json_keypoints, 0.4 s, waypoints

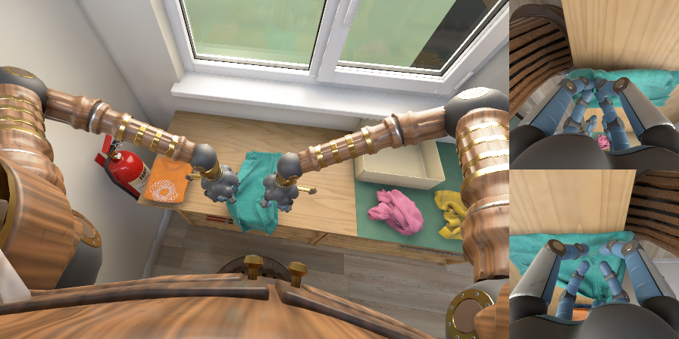R 433 -20 925, 0 8 -100, -70 71 6, 34, tips 0 -27 179, 27 0 179, 0 27 179, -26 0 179. L 415 163 943, 0 -18 -98, 71 69 -12, 7, tips 0 13 179, 13 0 180, 0 -13 180, -13 -1 180. Base. Camera 101 11 1790, 46 7 -88, 15 -99 0
{"right": {"points": [432.9, -30.1, 1045.0, 451.6, -39.3, 923.8, 413.8, -1.2, 927.0], "thumb": [0.0, -26.6, 179.1], "index": [26.5, 0.2, 178.9], "middle": [0.1, 26.8, 178.7], "ring": [-26.5, -0.1, 179.1]}, "left": {"points": [414.7, 184.2, 1061.2, 424.2, 172.2, 941.5, 405.2, 153.8, 944.8], "thumb": [0.0, 13.0, 179.5], "index": [12.7, 0.1, 180.0], "middle": [0.0, -13.2, 179.8], "ring": [-13.3, -0.6, 180.0]}, "base": [0.0, 0.0, 0.000]}

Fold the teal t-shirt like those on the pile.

{"right": {"points": [434.4, 22.6, 1033.6, 453.3, 12.0, 912.5, 415.4, 50.2, 915.2], "thumb": [0.0, -26.1, 179.3], "index": [26.7, 0.2, 178.8], "middle": [0.2, 26.9, 178.7], "ring": [-26.6, -0.1, 179.0]}, "left": {"points": [415.7, 222.0, 1054.3, 422.8, 200.0, 936.1, 408.6, 186.4, 939.5], "thumb": [0.0, -14.8, 160.0], "index": [-28.0, 0.1, 148.5], "middle": [0.1, 26.4, 149.3], "ring": [27.3, -0.4, 149.4]}, "base": [0.0, 0.1, 0.000]}
